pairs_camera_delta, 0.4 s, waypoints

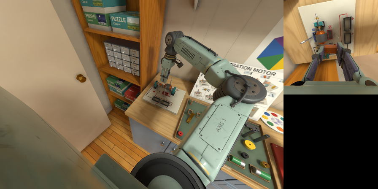R 164 -112 659, -1 70 71, -65 54 -54, 36. Base. Camera 560, 0 -69 -72

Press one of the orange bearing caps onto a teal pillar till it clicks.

position x=-43 y=-18 z=+74 rotation rx=+0.9 ry=-5.8 rz=-6.3 grip=-10
